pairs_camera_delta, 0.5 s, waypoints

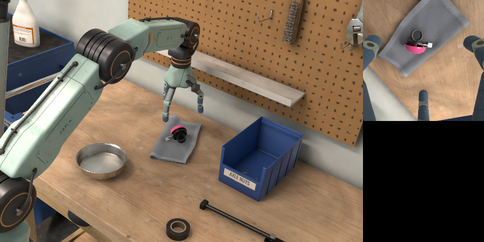R -13 -42 1496, -7 84 54, -100 -5 -5, 126, tips 0 -73 147, 61 35 147, -61 35 147. Camera 1786, 8 -84 -53

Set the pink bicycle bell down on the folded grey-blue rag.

position x=-11 y=-22 z=-38 rotation rx=-0.7 ry=-0.3 rz=+0.4 grip=+16 thumb thumb_x=+0 thumb_y=-10 thumb_z=+0 index index_x=+10 index_y=+6 index_z=-1 middle middle_x=-10 middle_y=+6 middle_z=-1
